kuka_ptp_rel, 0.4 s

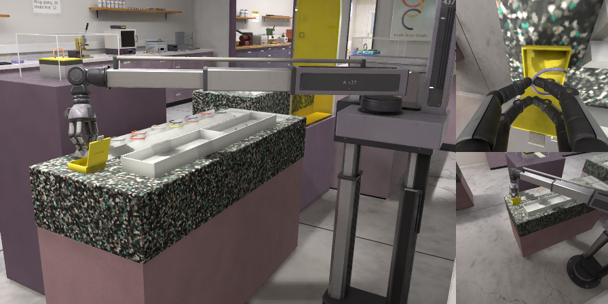R joints 59 286 318 17 -95 120, 664 -869 937, 20 23 -95, -98 0 -21, 0, tips 18 -7 147, 18 9 147, -18 6 146, -18 -6 146. Torso joints 841. Camera 1700 317 1362, -83 -48 -28, -51 86 1

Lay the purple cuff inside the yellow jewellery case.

PTP_REL {A1 -0.05, A2 0.1, A3 0.1, A4 -0.07, A5 0.04, A6 0.05}
GRIP(0.2)
SET_torso({t1 -26.5})
